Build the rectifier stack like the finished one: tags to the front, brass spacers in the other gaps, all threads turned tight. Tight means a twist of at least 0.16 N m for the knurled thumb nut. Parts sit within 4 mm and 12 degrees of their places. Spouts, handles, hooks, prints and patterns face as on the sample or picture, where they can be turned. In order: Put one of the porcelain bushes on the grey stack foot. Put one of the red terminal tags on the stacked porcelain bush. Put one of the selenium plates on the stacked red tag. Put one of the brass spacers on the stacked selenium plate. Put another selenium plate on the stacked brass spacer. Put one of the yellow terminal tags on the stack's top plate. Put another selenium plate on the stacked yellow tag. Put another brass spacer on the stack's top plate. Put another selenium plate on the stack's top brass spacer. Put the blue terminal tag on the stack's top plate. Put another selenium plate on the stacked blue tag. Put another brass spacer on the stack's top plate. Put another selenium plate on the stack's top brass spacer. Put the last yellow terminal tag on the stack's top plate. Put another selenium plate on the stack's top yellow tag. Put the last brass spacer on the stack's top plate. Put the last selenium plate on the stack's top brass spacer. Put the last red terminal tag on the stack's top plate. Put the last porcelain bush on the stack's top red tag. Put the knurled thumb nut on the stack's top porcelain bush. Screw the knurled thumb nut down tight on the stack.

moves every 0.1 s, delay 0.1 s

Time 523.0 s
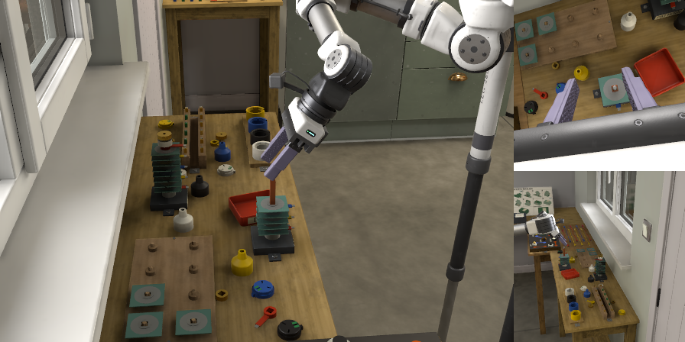C529 R503642502440580495492500600053e531578594

R484517450500501503500
R484518450500501503490
R484520452500501503500
R484522456499501503500
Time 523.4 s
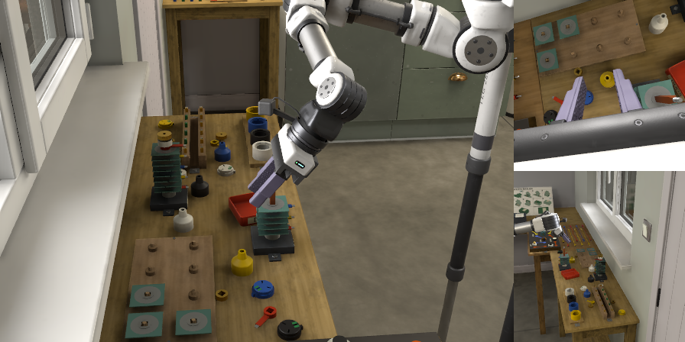C529 R496648483438578496494500600034e525582574

R484527466499500503500
R483532476500500503500
R483538487500500502500
R483541494
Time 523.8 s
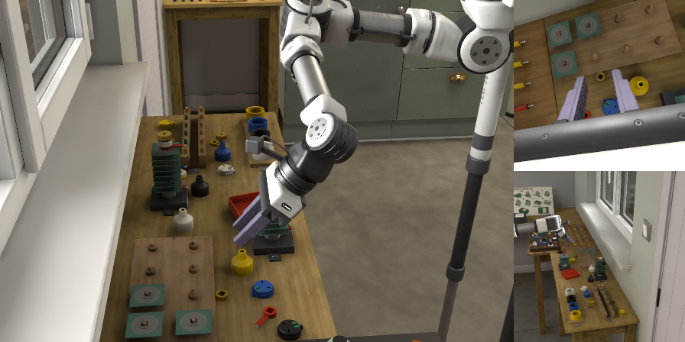C529 R490658469435576497495500600034e523590558

R484541500499500502500
R486537500
R490527500
R493517500
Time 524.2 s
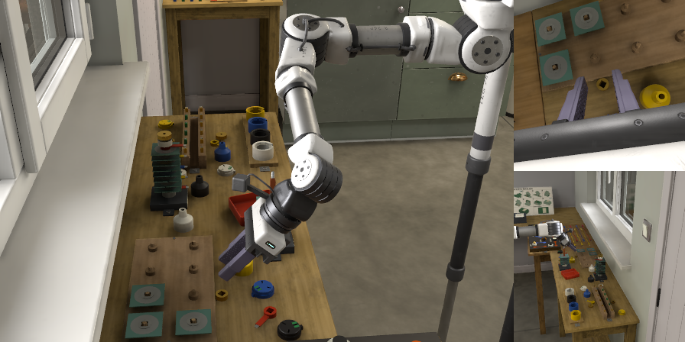C529 R483674467433575497495500600034e522600555

hold
R499503500500501500500
hold
hold
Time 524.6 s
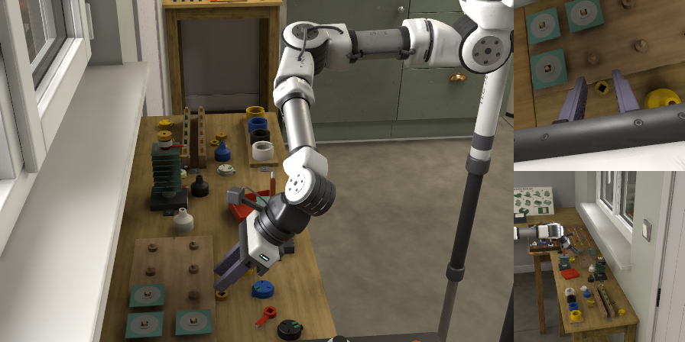C529 R481678467433574497495500600034e522603554

hold
R501503500
R501507500
R501513499e500503496
